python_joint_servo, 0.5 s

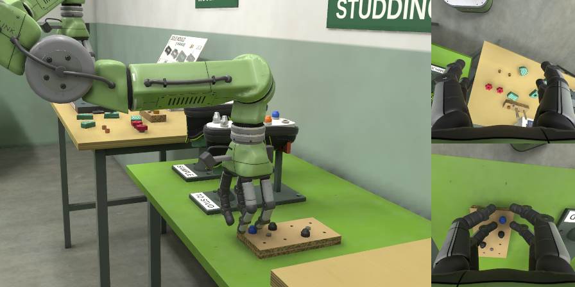R joints 26 -21 64 49 143 112 42, 429 -364 804, 0 0 -100, 24 97 0, 23, tips 18 -19 147, 18 19 147, -18 20 146, -18 -19 147. L joints 21 -9 78 49 105 164 -5, 484 350 1006, 0 0 -100, 0 100 0, 126, tips 18 74 147, 18 -74 147, -18 -74 147, -18 74 147. Torso joints 752. Base. Camera -193 -936 1159, 67 70 -24, 73 -69 2
right.servo_j([0.446, -0.370, 1.120, 0.854, 2.500, 1.957, 0.730])
right.gripper.move(0.023)
right.move_thumb(0.018, -0.019, 0.147)
right.move_index(0.018, 0.019, 0.147)
right.move_middle(-0.018, 0.020, 0.146)
right.move_ring(-0.018, -0.019, 0.147)
left.servo_j([0.363, -0.154, 1.363, 0.852, 1.840, 2.868, -0.090])
left.gripper.move(0.126)
left.move_thumb(0.018, 0.074, 0.147)
left.move_index(0.018, -0.074, 0.147)
left.move_middle(-0.018, -0.074, 0.147)
left.move_ring(-0.018, 0.074, 0.147)
torso.move(0.752)
base.move(0.000, 0.000, 0.000)

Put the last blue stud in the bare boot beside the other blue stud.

right.servo_j([0.446, -0.356, 1.083, 0.849, 2.520, 1.919, 0.749])
right.gripper.move(0.022)
right.move_middle(-0.018, 0.020, 0.147)
right.move_ring(-0.018, -0.020, 0.147)
